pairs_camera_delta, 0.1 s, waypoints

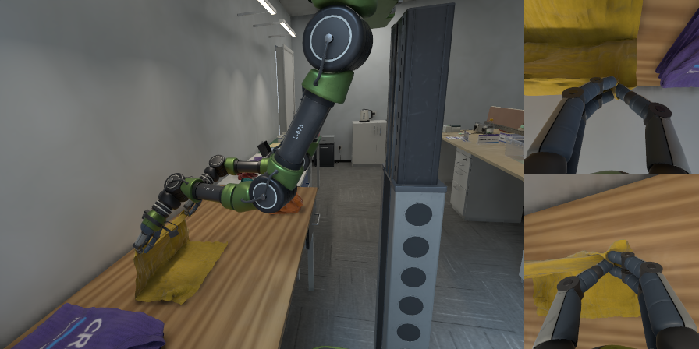R -315 157 1240, -50 83 25, 29 -11 95, 0, tips 0 -6 144, 12 3 146, -12 3 146. L -390 241 957, -46 81 36, -31 24 -92, 0, tips 0 12 144, 12 -2 146, -12 -2 146. Base. Camera 1411, -6 -96 -27

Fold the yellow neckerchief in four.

R: position x=+69 y=+32 z=-13 rotation rx=-0.2 ry=+1.6 rz=-13.6 thumb thumb_x=+0 thumb_y=+22 thumb_z=-13 index index_x=+0 index_y=-17 index_z=-9 middle middle_x=+0 middle_y=-16 middle_z=-9 | L: position x=+68 y=+33 z=-14 rotation rx=-2.6 ry=+1.9 rz=-12.3 grip=+1 thumb thumb_x=+0 thumb_y=-21 thumb_z=-10 index index_x=+0 index_y=+15 index_z=-8 middle middle_x=+0 middle_y=+16 middle_z=-9 | base forward=+0 left=+0 turn_left=+0.0
